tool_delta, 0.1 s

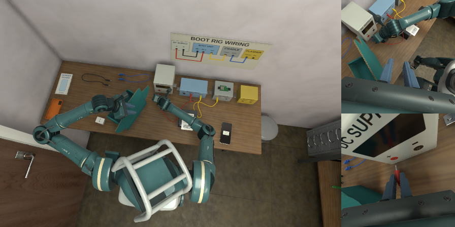R -80 1273 549, -25 78 57, 91 40 -15, 11. L -193 965 342, 52 84 15, 27 1 -96, 24. Base. Camera 1322, 0 95 32, 100 0 0

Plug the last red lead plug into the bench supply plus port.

R509499505500500500490 L500500500
